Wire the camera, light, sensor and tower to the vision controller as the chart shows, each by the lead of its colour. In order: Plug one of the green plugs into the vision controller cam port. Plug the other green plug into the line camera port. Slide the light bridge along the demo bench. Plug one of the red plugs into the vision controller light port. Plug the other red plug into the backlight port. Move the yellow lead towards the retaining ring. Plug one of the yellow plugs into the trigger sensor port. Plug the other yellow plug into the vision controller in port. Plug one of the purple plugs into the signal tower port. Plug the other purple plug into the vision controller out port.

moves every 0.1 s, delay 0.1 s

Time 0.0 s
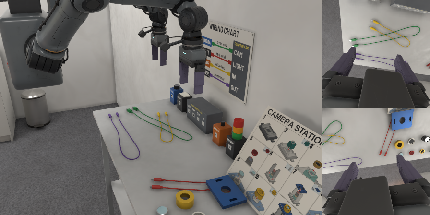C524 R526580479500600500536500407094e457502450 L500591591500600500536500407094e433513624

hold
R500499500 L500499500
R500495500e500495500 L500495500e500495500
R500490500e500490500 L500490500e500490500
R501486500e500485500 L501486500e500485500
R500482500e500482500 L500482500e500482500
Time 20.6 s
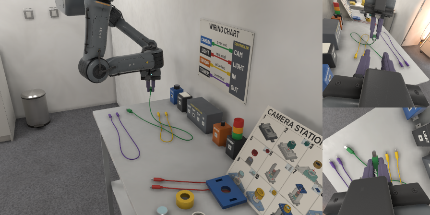C524 R489629600498595531600500505013e438576522 L486623629503516401400499496030e431552695

R502497502 L510504462
L505504469499500500500
L503503478
L503501488
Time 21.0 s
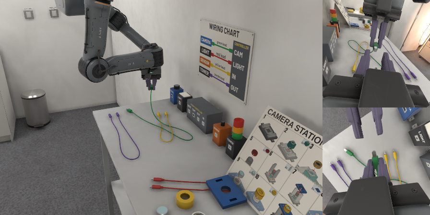C524 R490628601499595531600500503013e437576524 L489625614502509400400500498030e438556683

hold
hold
hold
L500502493499500500500
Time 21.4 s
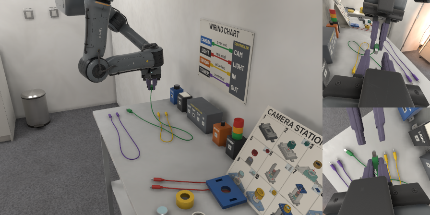C524 R490628601499595531600500503013e437576524 L490625613502510401400500498030e438557683

L500503486498500500500
L500503484498500500500
L500502487
R500500501 L500501493
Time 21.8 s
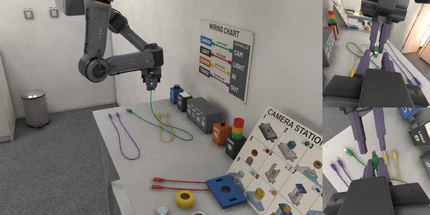C524 R490628601499595531600500503013e437576524 L490626607502507400400500498030e439558679

hold
hold
L500500500500499500470
hold
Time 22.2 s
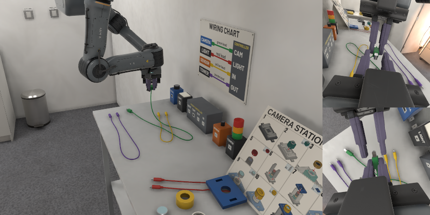C524 R490628601499595531600500503013e437576524 L490626606503508400400500497030e439559679

L500500500500500500500
hold
L500500500
hold
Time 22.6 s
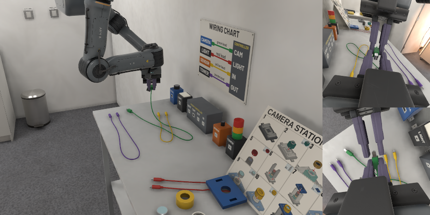C524 R490628601499595531600500503013e437576524 L490626606503507400400500497008e438559679

hold
hold
R500500500500501500514
hold
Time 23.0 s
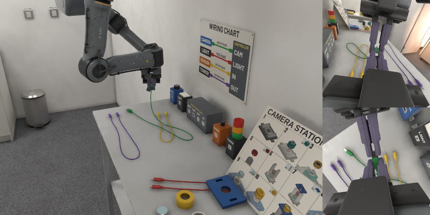C524 R490628601499595531600500503013e437576524 L490626606503507400400500497007e438559679

R501500500500500500500 L500500500
hold
L500500500500500503500
L500500500499498521500
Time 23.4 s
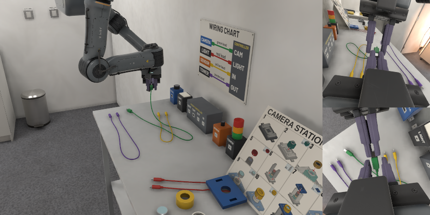C524 R490628601499595531600500503027e438576524 L489626606503508400400498497007e438559679

L500500500498497541500
L500500500498497550500e505501492
L501499500498496551500e502500497
L500499500498496551500e501500499
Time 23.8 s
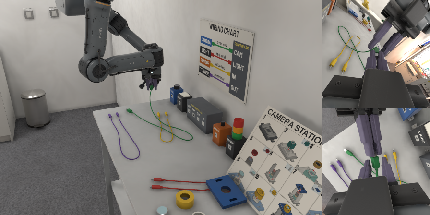C524 R490628601499595531600500502027e438576524 L490626606503508400424435493007e440560676

L499500499497496552500e501500499
L500500499497496551500e501500500
L500500500498497547500e501500499
L500500501499498530500
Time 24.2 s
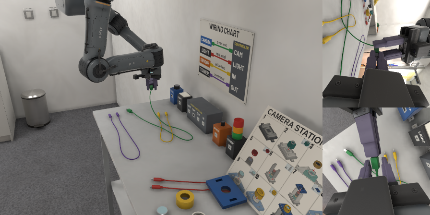C524 R490628601499595531600500503027e438576524 L489626606503507400491401493007e440560675

hold
hold
R500500500500500500473
L500500500500500500500
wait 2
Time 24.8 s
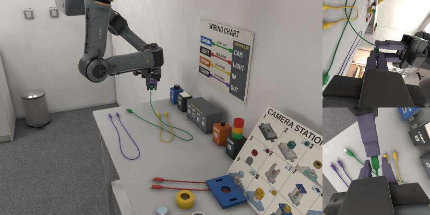C524 R490628601499595531600500503027e438576524 L489626606503507400500400493007e440560675

hold
hold
L500500500500500500519
hold
hold
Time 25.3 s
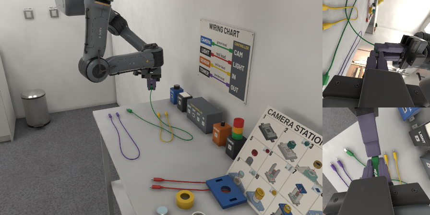C524 R490628601499595531600500503015e437576524 L490626606503507400500400493007e440560675

hold
hold
hold
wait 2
R502502490500505500500 L499498514500500500504e500494511
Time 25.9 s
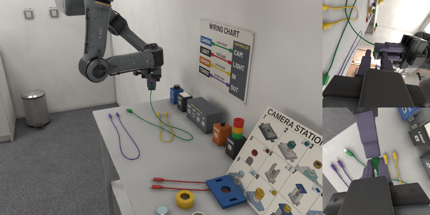C524 R490628601499595531600500502015e438576524 L490626606503507400500400493026e440560675

R506505480500512500500 L497497529501501497500e501488520
R513511476499521500500 L494498538505505486500e500484527
R520516474498529500500 L492498539509508475500e496482532
R526521470499532501500 L491498539512510469500e489481535
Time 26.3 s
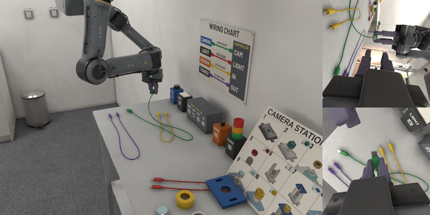C524 R494631593506596529598500479015e439574512 L488625619500512401485402488030e440555683

R532526466499533501500 L490498537513510467500e485480534
R536529464498534500500 L488498535512511467500e480481532
R538529465498534500500 L488498536512511466500e477480532
R537527470498534501500 L487497536512510466500
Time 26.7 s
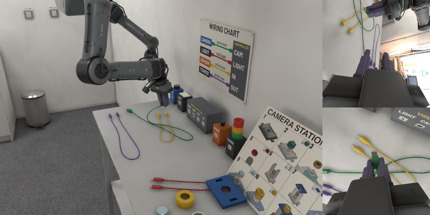C524 R508643578517596521575501434015e442571500 L483624635496532405437425478030e434547698

R535524476499532501500 L486496537513510467500
R535518486499526501500 L484496537513510467500
R534513495499518501500 L484495536512510468500
R528507503499510500500 L485494534510509473500
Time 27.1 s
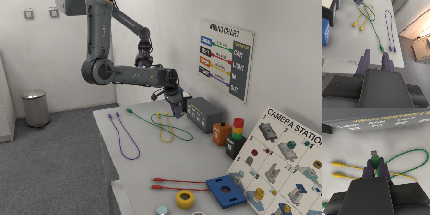C524 R525653569522597510539501408015e447574507 L476622653504551414405477482030e416535714

R520503506 L486494530508507478500
R511501503 L487496522505504487500
L490497516502502494500
L495498508
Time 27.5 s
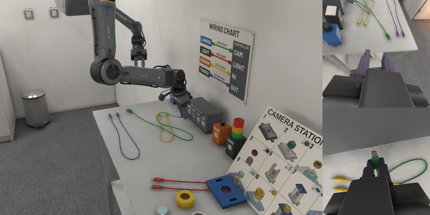C524 R531654571523597509536500407015e452575511 L471620664510557418401500488030e407528719

hold
hold
hold
R501500500
R504500501
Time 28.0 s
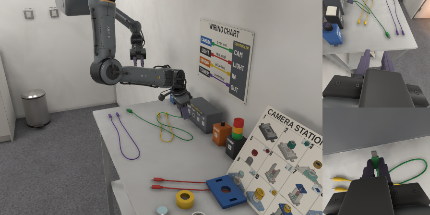C524 R531654571523597509536500407015e452575510 L470620664510556418401500488030e406528719

R506500502
R506500503
R505499502
R505499502
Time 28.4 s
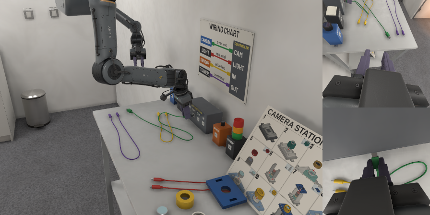C524 R533654571523597509536500407015e453575512 L470620664510556418401500488030e406528719

R505500502
R505500502
R504499502
hold
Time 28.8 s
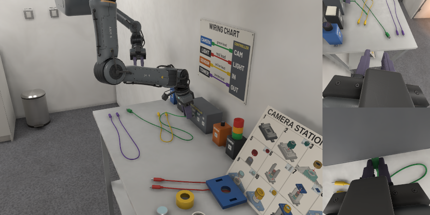C524 R535654572522597509536500407015e454576513 L470620664510556418401500488030e407528719

hold
R506498503
R510498504
R512497505
R511496505
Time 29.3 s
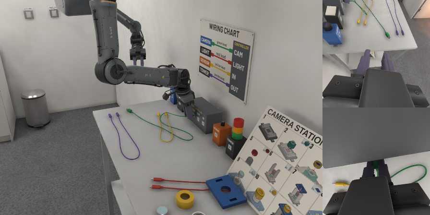C524 R536654572522597508536500407015e456576515 L470620664510556418401500488030e407528719

R513496505
R515496506
hold
hold
